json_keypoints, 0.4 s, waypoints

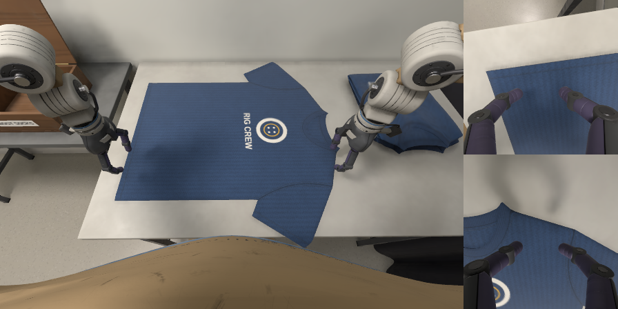R 359 -300 70, 0 0 -100, -100 9 0, 49, tips 0 -33 146, 0 33 146. L 353 310 69, 0 0 -100, 100 -9 0, 50, tips 0 33 145, 0 -33 147. Base. Head 0 60. Camera 88 0 557, 49 0 -87, 0 -100 0
{"right": {"points": [359.7, -300.0, 190.1, 393.9, -303.3, 70.0, 324.7, -297.1, 70.2], "thumb": [0.0, -33.4, 146.0], "index": [0.0, 32.7, 146.3]}, "left": {"points": [353.7, 310.1, 188.7, 387.9, 307.1, 68.5, 318.4, 313.4, 68.9], "thumb": [0.0, 33.3, 145.5], "index": [0.0, -33.0, 146.7]}, "base": [0.0, 0.0, 0.000], "head": [0.000, 1.051]}

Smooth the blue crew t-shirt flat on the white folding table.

{"right": {"points": [360.8, -316.0, 171.8, 395.4, -315.7, 51.7, 325.6, -316.1, 51.9], "thumb": [0.0, -34.1, 146.2], "index": [0.0, 33.5, 146.9]}, "left": {"points": [355.4, 313.8, 171.8, 390.2, 313.9, 51.8, 320.8, 313.7, 51.8], "thumb": [0.0, 33.4, 145.5], "index": [0.0, -32.8, 147.0]}, "base": [0.0, 0.2, 0.000]}
